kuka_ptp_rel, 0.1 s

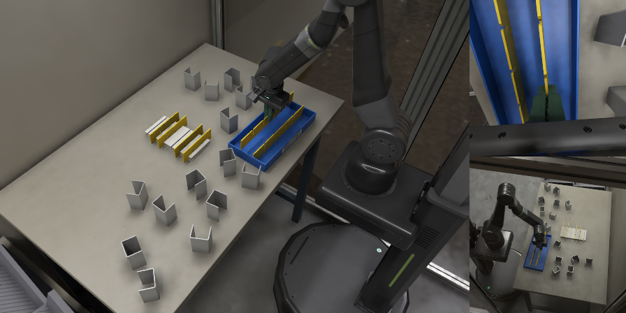R joints -9 30 112 -4 36 -74, 431 -13 74, 4 -3 -100, 100 -6 4, 2. Torso joints 484. Base. Camera -22 839 960, 38 -54 -75, -82 -57 0

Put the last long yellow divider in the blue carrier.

PTP_REL {A1 -0.06, A2 -0.01, A3 0.19, A4 -0.11, A5 -0.13, A6 -0.16}
GRIP(0.0)
